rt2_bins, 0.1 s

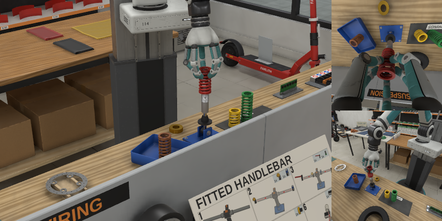R 699 -1 235, 28 0 -96, 53 83 15, 33, tips 0 -24 146, 24 -8 146, 15 20 146, -15 20 145, -23 -8 145. Camera 2231 -593 878, -87 26 -42, 30 95 -2

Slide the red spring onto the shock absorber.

0 128 128 118 128 128 128 226 128 128 128 128 128 128 128 128 128 128 128 128 128 128 128
